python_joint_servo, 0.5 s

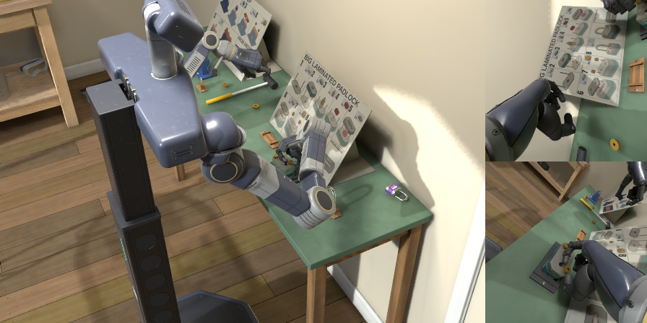R joints 16 50 -75 78 73 -65 -45, 429 74 57, 0 0 -100, -9 100 0, 6, tips 9 32 106, 27 61 109, 6 45 70, -10 42 62, -22 40 56. L joints 81 39 -47 93 72 -76 -75, 496 426 183, 49 13 -86, -64 73 -25, 14, tips 17 -26 106, 17 -68 108, 7 -43 74, -10 -40 66, -22 -39 59. Torso joints 660. Base. Camera -298 -1254 1346, 30 71 -64, 90 -42 -5
right.servo_j([0.283, 0.874, -1.313, 1.358, 1.280, -1.141, -0.791])
right.gripper.move(0.006)
right.move_thumb(0.009, 0.032, 0.106)
right.move_index(0.027, 0.061, 0.109)
right.move_middle(0.006, 0.045, 0.070)
right.move_ring(-0.010, 0.042, 0.062)
right.move_little(-0.022, 0.040, 0.056)
left.servo_j([1.421, 0.674, -0.819, 1.614, 1.263, -1.328, -1.313])
left.gripper.move(0.014)
left.move_thumb(0.017, -0.026, 0.106)
left.move_index(0.017, -0.068, 0.108)
left.move_middle(0.007, -0.043, 0.074)
left.move_ring(-0.010, -0.040, 0.066)
left.move_little(-0.022, -0.039, 0.059)
torso.move(0.660)
base.move(0.000, 0.000, 0.000)

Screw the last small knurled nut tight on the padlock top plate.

right.gripper.move(0.000)
right.move_thumb(0.013, 0.043, 0.104)
right.move_index(0.023, 0.050, 0.105)
left.gripper.move(0.015)
left.move_middle(0.007, -0.044, 0.073)
left.move_little(-0.021, -0.040, 0.059)
